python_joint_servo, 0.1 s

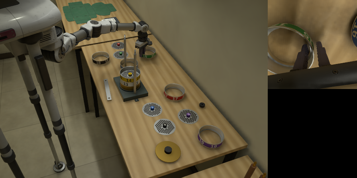R joints -29 85 101 45 86 79 64, 918 72 30, 0 0 -100, -99 -16 0, 20. Torso joints 664. Base. Camera -151 -1093 1034, 49 58 -65, 76 -65 0
arm.servo_j([-0.500, 1.476, 1.762, 0.789, 1.499, 1.371, 1.118])
arm.gripper.move(0.020)
torso.move(0.664)
base.move(0.000, 0.000, 0.000)

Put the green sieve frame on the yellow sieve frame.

arm.servo_j([-0.499, 1.475, 1.763, 0.788, 1.499, 1.370, 1.118])
arm.gripper.move(0.000)
